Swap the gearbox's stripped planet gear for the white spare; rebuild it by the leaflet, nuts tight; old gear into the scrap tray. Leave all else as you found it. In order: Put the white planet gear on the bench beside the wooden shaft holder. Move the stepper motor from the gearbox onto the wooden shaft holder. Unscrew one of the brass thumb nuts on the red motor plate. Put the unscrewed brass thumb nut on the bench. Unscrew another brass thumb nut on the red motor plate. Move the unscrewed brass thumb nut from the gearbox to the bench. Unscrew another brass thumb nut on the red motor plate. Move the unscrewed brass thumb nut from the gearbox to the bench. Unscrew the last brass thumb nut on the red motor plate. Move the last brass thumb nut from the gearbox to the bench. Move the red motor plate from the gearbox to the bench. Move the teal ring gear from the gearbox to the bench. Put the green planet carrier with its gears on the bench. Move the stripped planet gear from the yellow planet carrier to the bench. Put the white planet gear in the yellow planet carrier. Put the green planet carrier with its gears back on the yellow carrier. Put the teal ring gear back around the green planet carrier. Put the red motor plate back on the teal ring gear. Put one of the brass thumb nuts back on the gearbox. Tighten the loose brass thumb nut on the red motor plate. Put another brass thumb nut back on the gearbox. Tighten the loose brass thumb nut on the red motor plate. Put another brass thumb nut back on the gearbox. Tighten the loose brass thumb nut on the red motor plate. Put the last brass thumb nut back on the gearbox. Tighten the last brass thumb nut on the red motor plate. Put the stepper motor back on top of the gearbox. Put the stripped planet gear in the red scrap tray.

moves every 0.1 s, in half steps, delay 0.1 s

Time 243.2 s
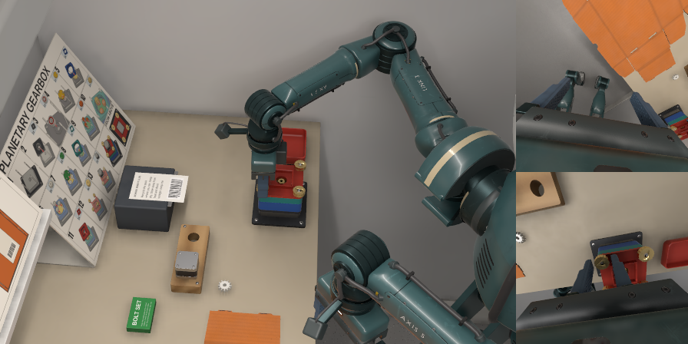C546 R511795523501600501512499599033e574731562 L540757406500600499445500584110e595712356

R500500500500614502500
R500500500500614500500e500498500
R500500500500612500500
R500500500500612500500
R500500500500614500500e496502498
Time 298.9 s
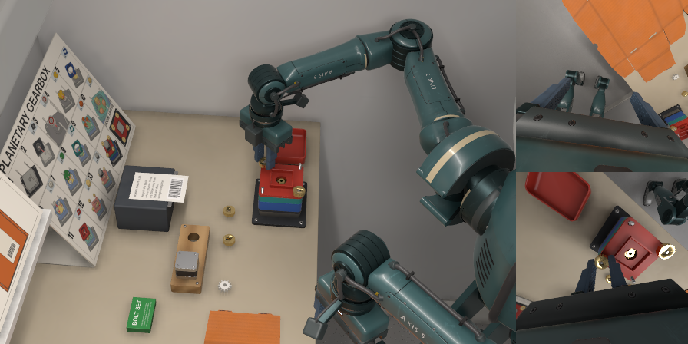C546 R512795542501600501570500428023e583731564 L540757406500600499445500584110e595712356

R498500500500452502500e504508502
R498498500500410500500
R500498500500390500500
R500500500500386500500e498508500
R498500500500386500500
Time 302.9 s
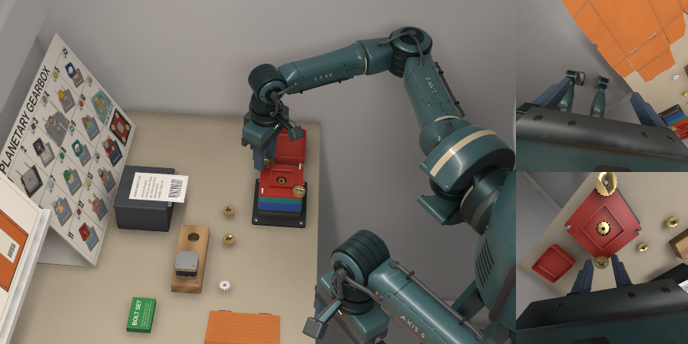C546 R512795542501600501438501422033e583736565 L540757406500600499445500584110e595712356

R500500500500614502500
R500500500500614502500
R500500500500616500500e500498500
R500500500500614500500
R500500500500614500500
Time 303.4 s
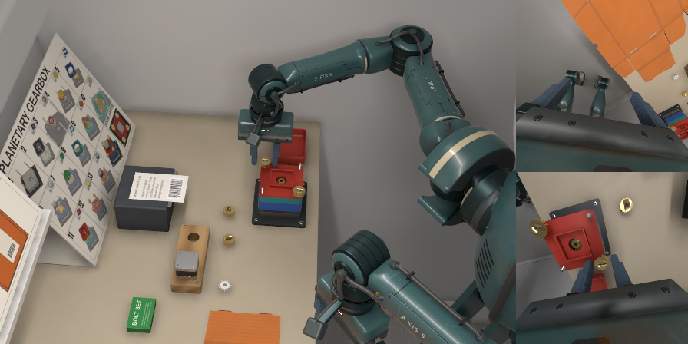C546 R512795542501600501402500517033e583735565 L540757406500600499445500584110e595712356

R500500500500616500500e500498500
R500500500502616502500
R500500500502616500500e500500500
R500500500500614500500
R500500500500614502500
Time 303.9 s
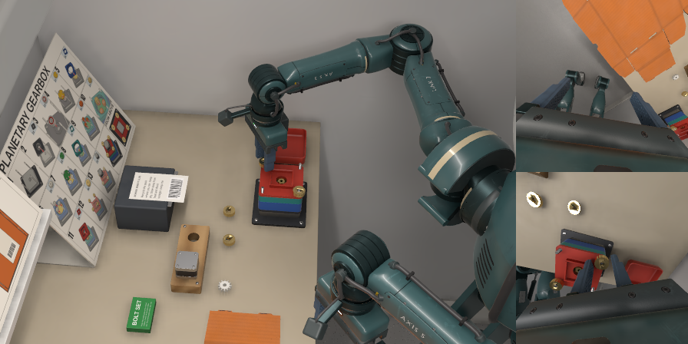C546 R512795542501600501468499595033e583735564 L540757406500600499445500584110e595712356

R500500500500614500500e500498500
R500500498500616500500
R500500498500616500500e500500500
R500500500502616500500
R500500500502616500500e500498500
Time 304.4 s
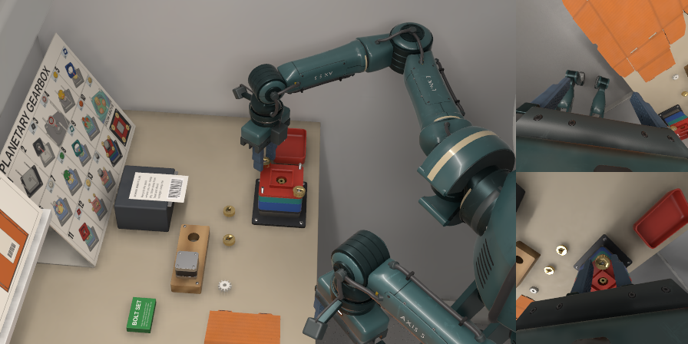C546 R512795542501600501568499574033e583734564 L540757406500600499445500584110e595712356

R500500500500614502500
R500500500500608502480
R500500500500568500500e498502500
hold
hold
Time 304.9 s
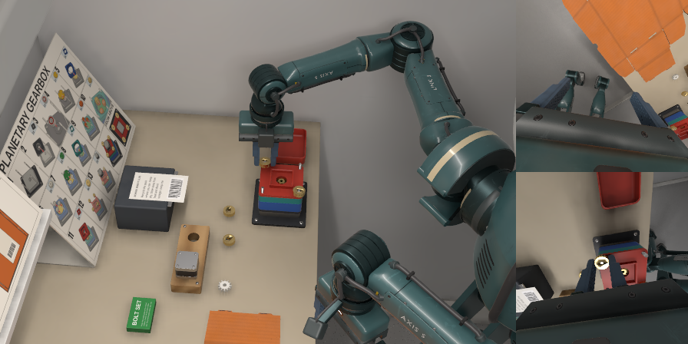C546 R512795542501600501600499499024e583733564 L540757406500600499446500584110e595712356

R498502500500492500500
R498502500500452500500
R498500500500410500500
R498500500500388500500e498508500
R498502500498384500500
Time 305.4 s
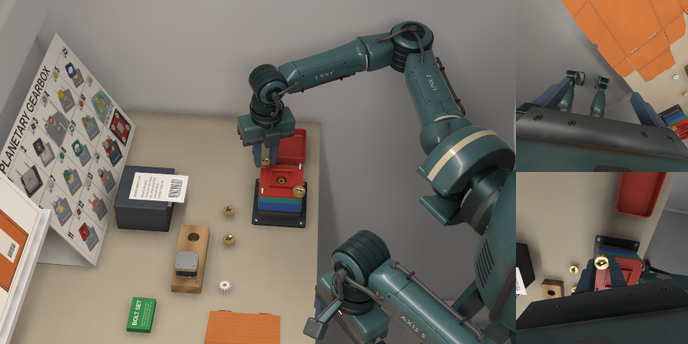C546 R512795542500600501591499541023e583733564 L540757406500600499445500584110e595712356

R498502500500382498500
R498500500500382500500
R498500500500382500500e498508500
R498500500500382500500
R498500500498382500500
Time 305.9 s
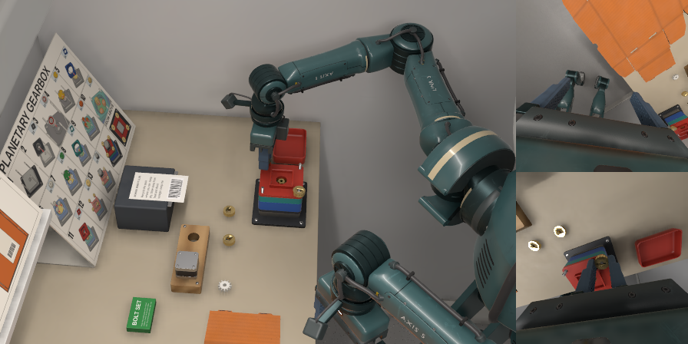C546 R512795542501600502507498600023e583734564 L540757406500600499445500584110e595712356

R498502500498384500500e500502500
R498502500500384498500
R498500500500382498500e496510500
R498500500498382498500
R498500500498382500500
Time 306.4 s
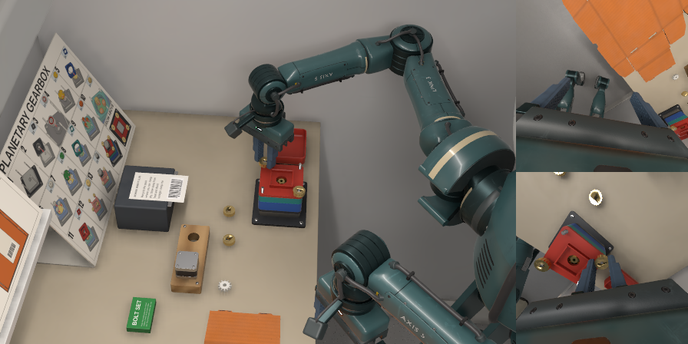C546 R512794542501600502416500554023e583735564 L540757406500600499445500584110e595712356

R498500500498384500500
R496500500498384500500e498506500
R498500498498384500500
R498500498500384500500
R498500498500384500500e498504500
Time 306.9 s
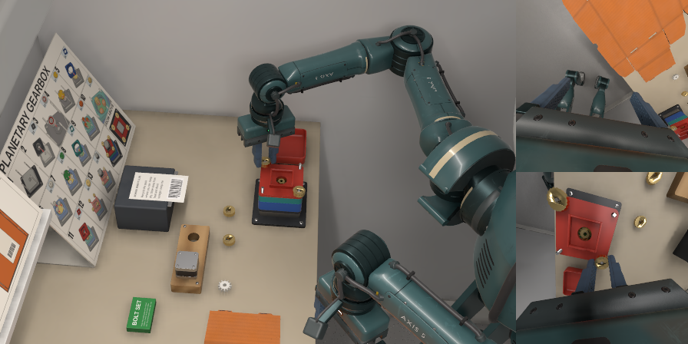C546 R512794542500600501412501452023e583736565 L540757406500600499445500584110e595712356

R498500500500384500500
R498500500500384498500
R498500500500392498500e498504500
R498500498500432500500
R498500498500476500500
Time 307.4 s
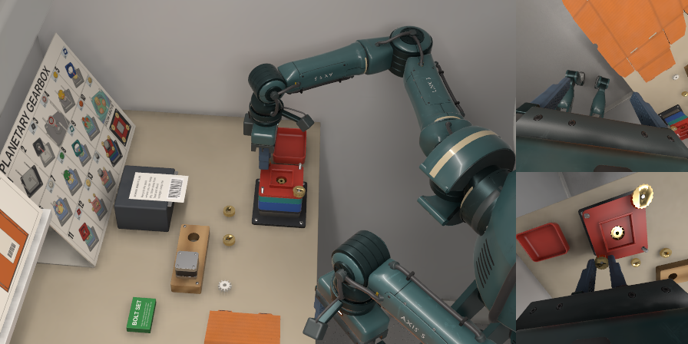C546 R512794542501600501494501400023e583736565 L540757406500600499445500584110e595712356

hold
hold
R498502500500500500510
hold
hold
hold
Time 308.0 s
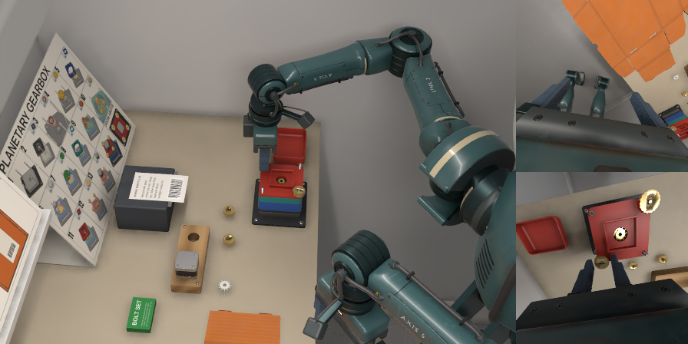C546 R512795542501600501499501400033e583736565 L540757406500600499445500584110e595712356

R500498500500526500500
R500500500500570500500
R500500500500602502500e500504500
R500500500500612502500
R500500500500614500500
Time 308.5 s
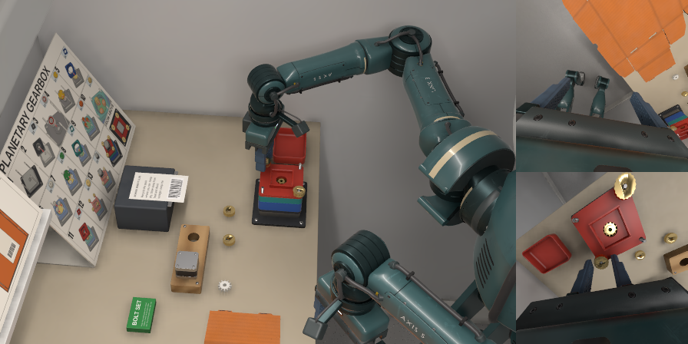C546 R512795542500600501456501410033e583736565 L540757406500600499445500584110e595712356

R502500500500614500500e500500500
R500500500500614500500
R500500502500614500500
R500500500500614500500e502494500
R500500500502614502500
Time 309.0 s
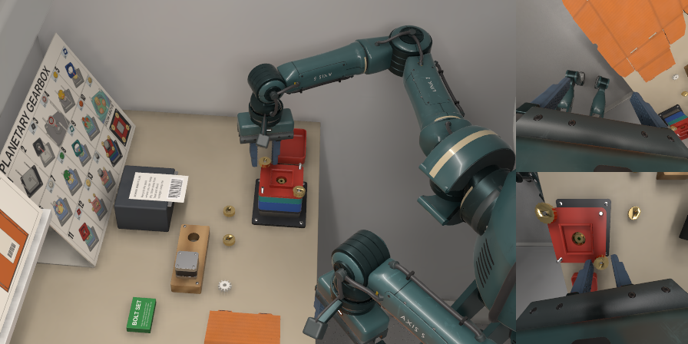C546 R512795542501600501400501494033e583735565 L540757406500600499445500584110e595712356

R500500500502614502500e500502500
R500500500500614500500
R500500500500612500500
R500500500500612500500e500498500
R502500500500614500500
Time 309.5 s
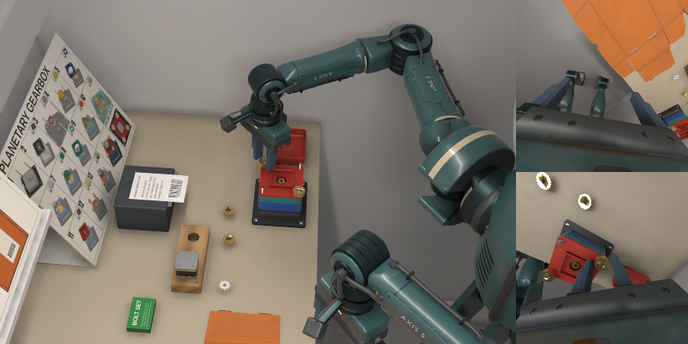C546 R512795542501600501446499584033e583734564 L540757406500600499445500584110e595712356

R500500500500614502500e502500500
R500500500502614500500
R500500498500614500500
R500500498500614500500e500498500
R500500500500614500500
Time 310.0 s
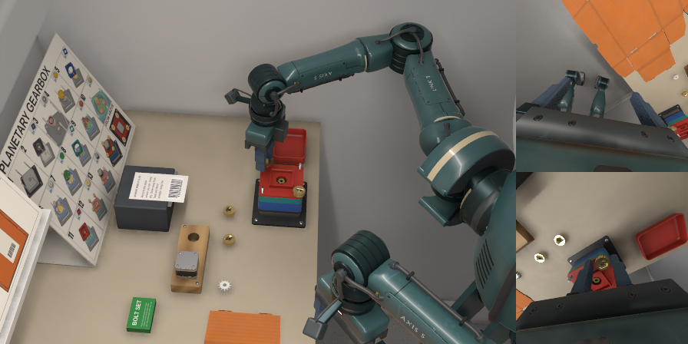C546 R512795542501600501546499589033e583733564 L540757406500600499445500584110e595712356

R498500500502612500500e498500500
R500500500502614500500
R500500500500614502500
R500500500500614502500e502498500
R500500500500612500500
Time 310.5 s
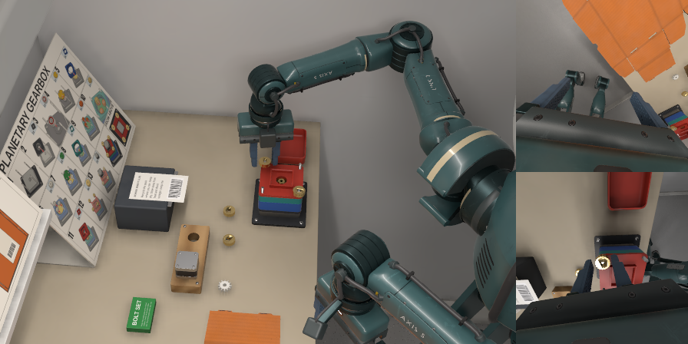C546 R512795542500600501600500503033e583732564 L540757406500600499445500584110e595712356

R500502500500612500500e500498500
R500502500500588500480
R500500500500544500500
hold
hold
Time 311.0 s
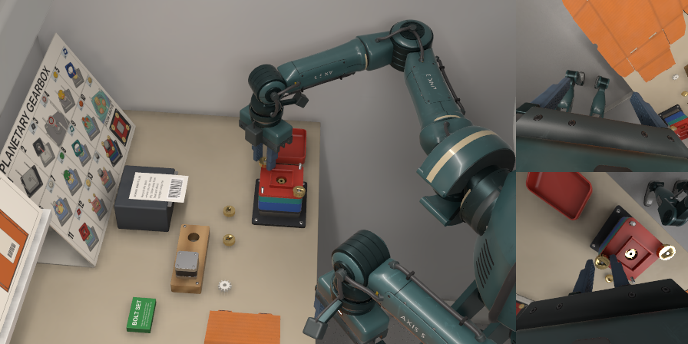C546 R512795542500600501570500429025e583732564 L540757406500600499445500584110e595712356

hold
hold
R498500500500474500500
R498498500500428500500e498506500
R498498500500394500500
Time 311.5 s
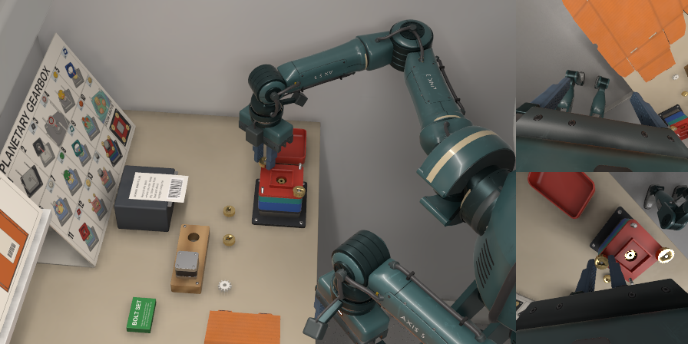C546 R512795541501600501579500439023e583732564 L540757406500600499445500584110e595712356

R498498502500382500500e502510502
R498498502500380500500
R498498502500380500500
R498498502500380500500
R496498502500380500500e498506500
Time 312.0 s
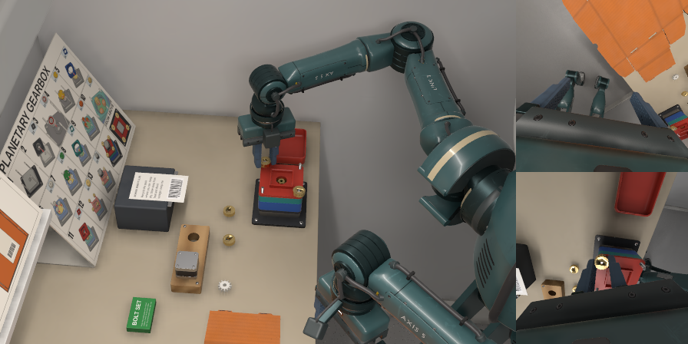C546 R512795541500600501591499541023e583733564 L540757406500600499445500584110e595712356

R496496502500380500500
R496496502500380500500
R496496502500380500500e498504500
R496496500500380500500
R496496500500380500500e502508502
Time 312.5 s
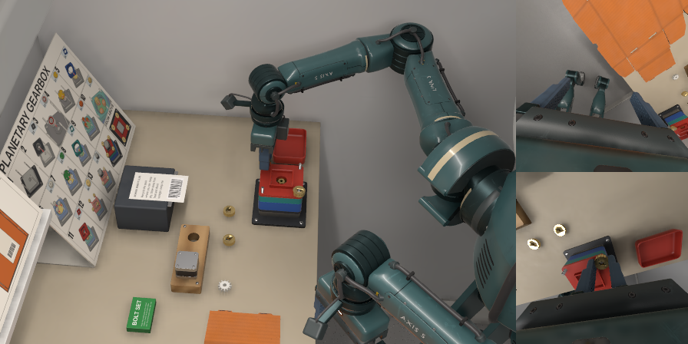C546 R513795542501600501505499600023e583734564 L540757406500600499445500584110e595712356

R496496500498380502500
R496496500498380500500
R496496498498380500500e498504500
R496494498498380500500
R496494498498380500500
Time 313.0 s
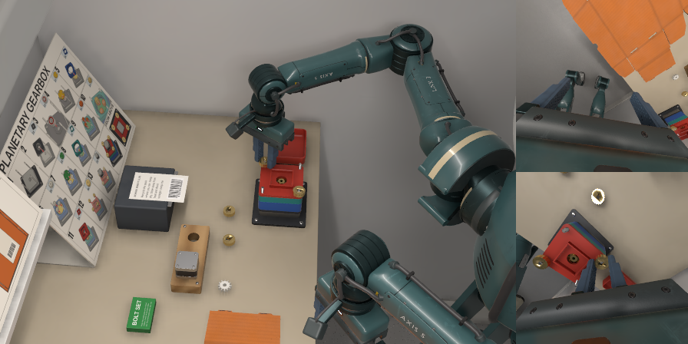C546 R512795542501600502414500551023e583735564 L540757406500600499445500584110e595712356

R496494498498380500500e498504500
R496494498498380500500
R498494498498382500500e498508500
R498494498498380500500
R498494498498380500500
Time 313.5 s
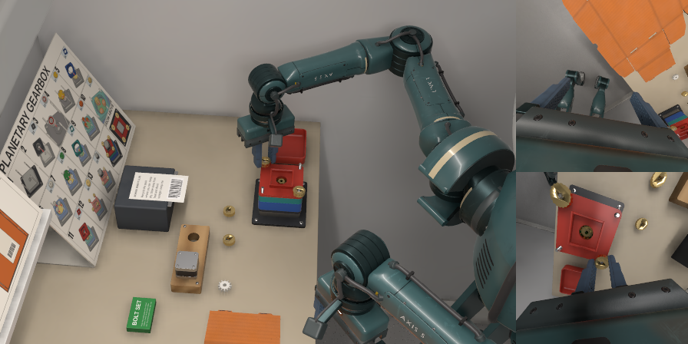C546 R512794542500600501416501446023e583736565 L540757406500600499445500584110e595712356

R500498498500380500500e498506500
R500500500500408500500
R500500500500456500500
hold
hold
